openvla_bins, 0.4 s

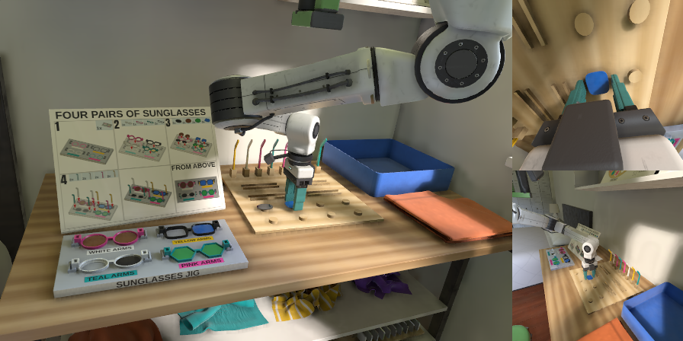R 110 91 1079, -9 93 37, 31 37 -87, 49. Base. Camera 508, 9 -92 -37

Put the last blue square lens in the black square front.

128 128 128 128 127 128 96 128 128 128
